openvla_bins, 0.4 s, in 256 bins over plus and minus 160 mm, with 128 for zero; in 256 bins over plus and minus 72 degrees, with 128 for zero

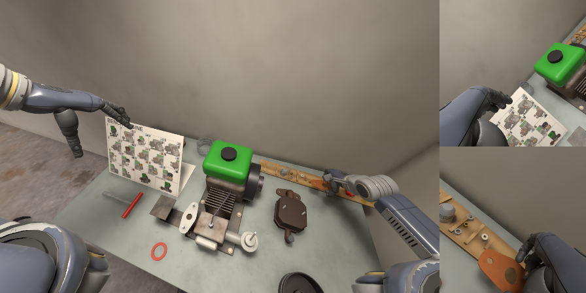R 465 176 648, 0 68 74, 30 -70 64, 28, tips 16 17 107, 16 77 108, 6 44 65, -10 41 58, -22 41 52. L -271 -22 346, 0 68 73, -56 61 -56, 96, tips 15 12 123, 21 -106 124, 4 -106 125, -13 -107 122, -28 -104 102. Base. Head 5 47. Camera 676, 0 -68 -73

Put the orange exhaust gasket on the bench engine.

62 131 95 128 113 112 35 128 128 128 128 128 128 128 128 128 128 128 128 128 128 128 128 128 128 128 128 128 255 128 128 128 128 128 128 128 128 128 128 128 128 128 128 128 128 128 128 128 128
